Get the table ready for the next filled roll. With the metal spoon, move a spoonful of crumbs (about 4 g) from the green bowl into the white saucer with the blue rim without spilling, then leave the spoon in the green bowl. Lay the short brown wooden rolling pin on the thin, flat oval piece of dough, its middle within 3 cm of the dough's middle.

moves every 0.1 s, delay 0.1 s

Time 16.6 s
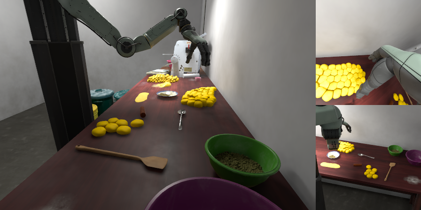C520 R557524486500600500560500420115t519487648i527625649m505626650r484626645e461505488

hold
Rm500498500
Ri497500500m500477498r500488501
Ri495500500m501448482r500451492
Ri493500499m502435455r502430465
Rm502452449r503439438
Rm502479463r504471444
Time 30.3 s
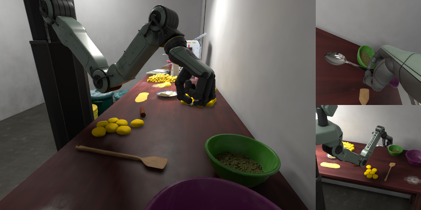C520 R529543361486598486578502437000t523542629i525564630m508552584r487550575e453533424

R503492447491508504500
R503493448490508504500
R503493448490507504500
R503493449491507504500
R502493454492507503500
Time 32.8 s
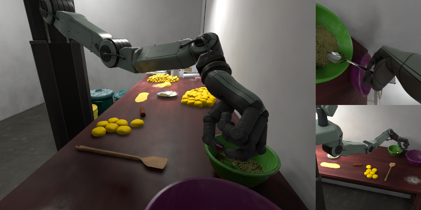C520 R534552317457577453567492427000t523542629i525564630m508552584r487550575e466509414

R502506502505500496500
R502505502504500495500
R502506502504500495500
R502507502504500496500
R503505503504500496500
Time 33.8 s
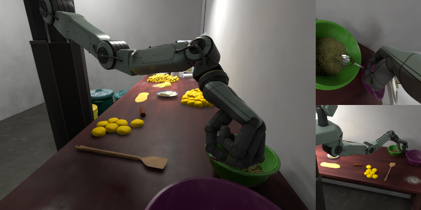C520 R538559321469588465567494426000t524544628i525564630m508552584r487550575e464510413

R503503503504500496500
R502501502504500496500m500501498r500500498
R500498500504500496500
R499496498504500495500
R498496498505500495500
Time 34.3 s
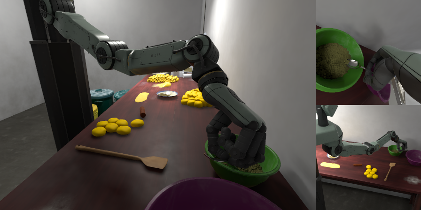C520 R539560323476593472566495425000t523545627i525563630m508553582r487550573e462511411

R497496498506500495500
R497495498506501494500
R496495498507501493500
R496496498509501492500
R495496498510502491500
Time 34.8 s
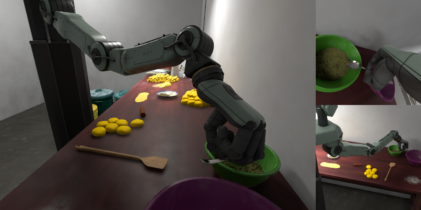C520 R538558322486598484565497424000t523545627i525563630m508553582r487549573e458511407

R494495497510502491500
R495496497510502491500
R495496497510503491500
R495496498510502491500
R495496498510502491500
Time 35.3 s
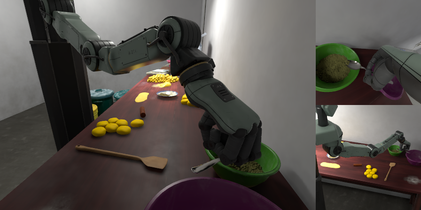C520 R536556321503600504561502421000t523545627i525563630m508553582r487549573e453510401

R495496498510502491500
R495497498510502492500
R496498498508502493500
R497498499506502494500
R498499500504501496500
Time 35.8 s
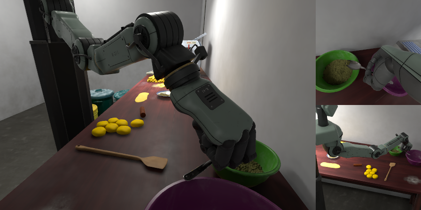C520 R535554321518596521559507420000t523545627i525563630m508553582r487549573e449509396

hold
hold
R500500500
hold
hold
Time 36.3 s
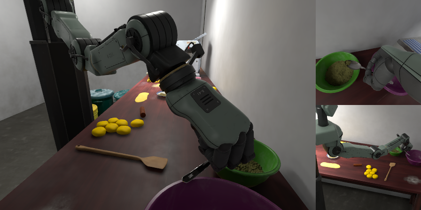C520 R534554321520595523559507419000t523545627i525563630m508553582r487549573e448509396

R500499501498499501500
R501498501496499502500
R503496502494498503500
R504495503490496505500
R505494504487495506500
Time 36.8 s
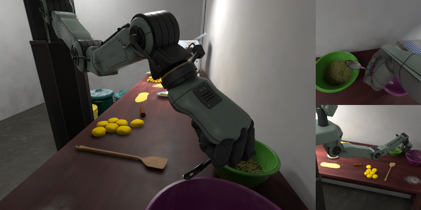C520 R535552321516597516561503421000t523545627i525563630m508553582r487549573e449512399

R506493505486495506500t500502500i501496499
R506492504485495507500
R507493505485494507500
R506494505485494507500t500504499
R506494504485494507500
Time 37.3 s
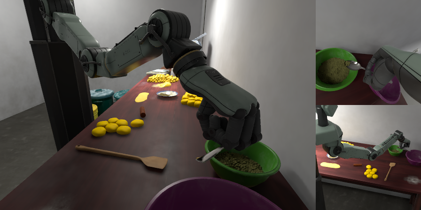C520 R538549323504599489569489429000t523545628i526562631m508553582r487549573e453518407

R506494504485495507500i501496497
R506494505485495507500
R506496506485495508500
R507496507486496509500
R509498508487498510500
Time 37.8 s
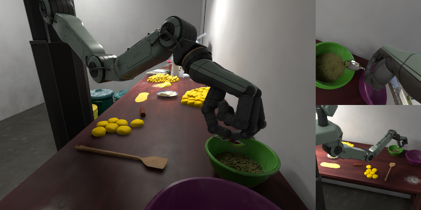C520 R540546324494592460578480441000t523545629i526562631m508553582r487549573e455524415

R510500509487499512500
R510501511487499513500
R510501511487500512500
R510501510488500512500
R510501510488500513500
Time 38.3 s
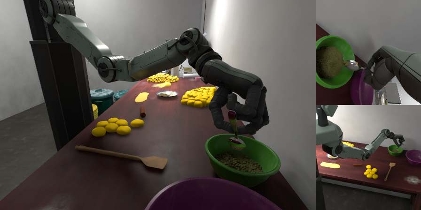C520 R545545329476575439583483447000t523545629i526562631m508553582r487549573e462523423

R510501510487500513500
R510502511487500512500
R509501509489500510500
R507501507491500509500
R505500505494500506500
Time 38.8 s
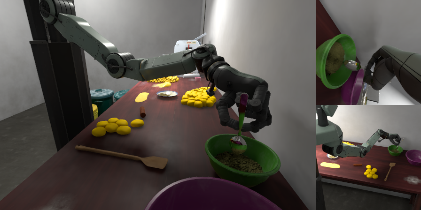C520 R549545333462553424586490450000t523545629i526562631m508553582r487549573e468520429

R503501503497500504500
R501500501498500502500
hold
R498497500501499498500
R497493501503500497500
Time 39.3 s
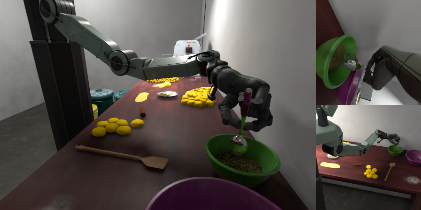C520 R550545334459547421586491450000t523545629i526562631m508553582r487549573e468520430

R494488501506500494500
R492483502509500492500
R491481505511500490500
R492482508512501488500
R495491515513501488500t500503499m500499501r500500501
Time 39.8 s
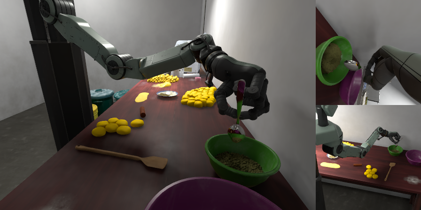C520 R547537336468564430585487449000t523545629i526562631m508553582r487549573e464524429

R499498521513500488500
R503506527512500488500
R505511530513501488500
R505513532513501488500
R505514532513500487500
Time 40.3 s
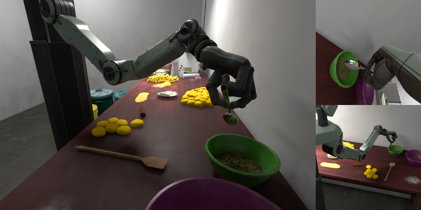C520 R548540351485584449581481445000t523545629i526562631m508552583r487550574e460531431

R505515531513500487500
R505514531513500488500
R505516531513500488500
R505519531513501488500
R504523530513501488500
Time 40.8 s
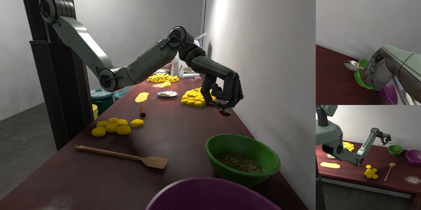C520 R551549370506596471576477439000t523545629i526562631m508552583r487550574e453540437

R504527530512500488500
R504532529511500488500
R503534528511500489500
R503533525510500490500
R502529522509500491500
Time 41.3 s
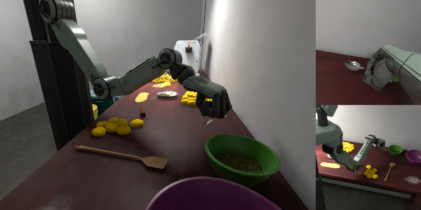C520 R554565387527596493570476433000t523545629i526562631m508552583r487550574e441551444

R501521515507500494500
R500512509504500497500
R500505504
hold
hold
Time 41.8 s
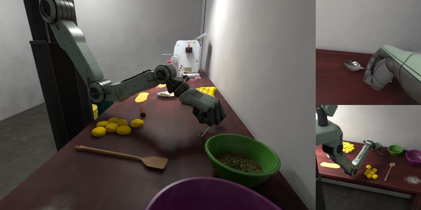C520 R554574394534594502569476431000t523545629i526562631m508552583r487550574e437553446

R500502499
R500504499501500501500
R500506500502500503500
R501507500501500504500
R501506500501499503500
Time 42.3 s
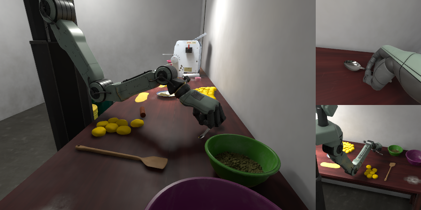C520 R554576394530595503570480431000t523545629i526562631m508552583r487550574e439553445

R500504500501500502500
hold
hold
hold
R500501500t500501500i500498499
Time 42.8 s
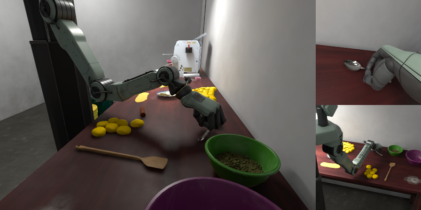C520 R554577394528596504570482431000t523545629i526562631m508552583r487550574e439552445

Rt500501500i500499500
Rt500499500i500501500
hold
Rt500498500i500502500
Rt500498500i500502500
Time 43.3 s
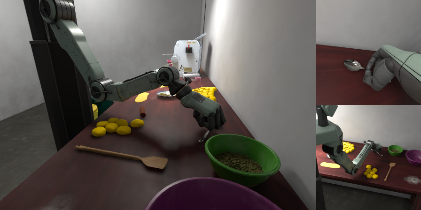C520 R554578394528596504570482431000t523544629i526563631m508552583r487550574e439552445

Rt500495500i500506500
Rt500492500i499511499m500500503r500499503
Rt500489500i498513500m500500505r500499504
Rt499489501i497511500m500500505r500499505
Rt499494500
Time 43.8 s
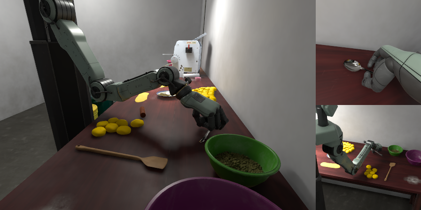C520 R554578394528596504570482431013t523533629i524578631m508552588r487548578e439552445

Rt499499500m500500502
Rr500500501
Rt500502500
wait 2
R499499499
R498497498501500502500
R496497495502502504500
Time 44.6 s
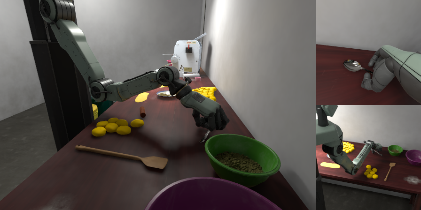C520 R554577393528596504570482431015t522532629i523580631m508552589r487548580e440552444

R492499491502503506500
R490502489503504507500
R490502488504504507500
R489502488503504508500
R489502488503504508500
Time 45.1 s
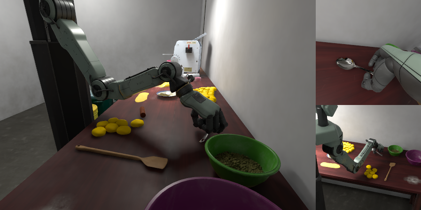C520 R549578388517598508567494426015t522532629i523580631m508552589r487548580e443548441

R491501489503504507500
R494501493502503505500
R497500496
R499500499500500501500
hold
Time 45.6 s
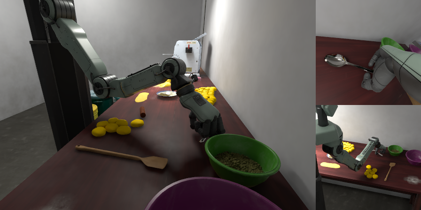C520 R545578384508599510563503422015t522532629i523580631m508552589r487548580e446546438

R500500500
hold
R499498500
R499493500
R493491498
R484493496500498500500
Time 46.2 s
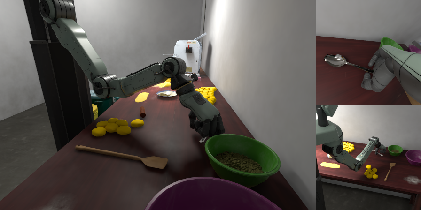C520 R545577384508599510563503422015t522532629i523580631m508552589r487548580e445546438

R482498495
R487502496
R493503498500499500500
hold
hold
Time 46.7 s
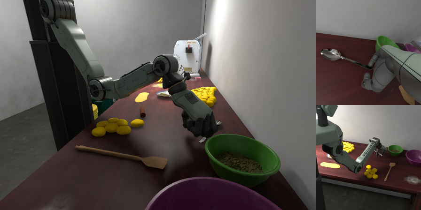C520 R538576382508599510565503424015t522532629i523580631m508552589r487548580e441549438

hold
R500502500
R501504500
R501505500
R500504500
hold
